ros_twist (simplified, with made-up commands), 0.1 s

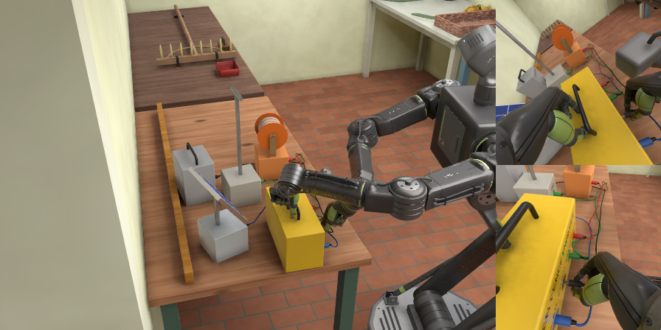R 497 101 875, 48 28 -83, 0 -95 -32, 1, tips 13 36 124, 16 59 125, 7 45 63, -10 43 56, -22 42 51. L 601 115 974, -8 -3 -100, -21 98 -1, 16, tips 14 -25 124, 15 -69 125, 7 -43 74, -10 -41 66, -21 -39 59. Base. Camera 723 1314 1891, 0 -85 -53, -100 2 -3

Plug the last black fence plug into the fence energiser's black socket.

right_twist: {linear: {x: 0.034, y: 0.006, z: -0.001}, angular: {x: 0.01, y: -0.04, z: 0.02}}
right_gripper: {position: 0.000}
right_thumb: {thumb_x: 0.000, thumb_y: 0.000, thumb_z: 0.000}
right_index: {index_x: 0.000, index_y: 0.000, index_z: 0.000}
right_middle: {middle_x: 0.000, middle_y: 0.000, middle_z: 0.000}
right_ring: {ring_x: 0.000, ring_y: 0.000, ring_z: 0.000}
right_little: {little_x: 0.000, little_y: 0.000, little_z: 0.000}
left_twist: {linear: {x: -0.009, y: -0.003, z: 0.000}, angular: {x: 0.00, y: 0.00, z: 0.00}}
left_gripper: {position: 0.016}
left_thumb: {thumb_x: 0.000, thumb_y: 0.000, thumb_z: 0.000}
left_index: {index_x: 0.000, index_y: 0.000, index_z: 0.000}
left_middle: {middle_x: 0.000, middle_y: 0.000, middle_z: 0.000}
left_ring: {ring_x: 0.000, ring_y: 0.000, ring_z: 0.000}
left_little: {little_x: 0.000, little_y: 0.000, little_z: 0.000}
cmd_vel: {linear: {x: 0.000, y: 0.000}, angular: {z: 0.00}}
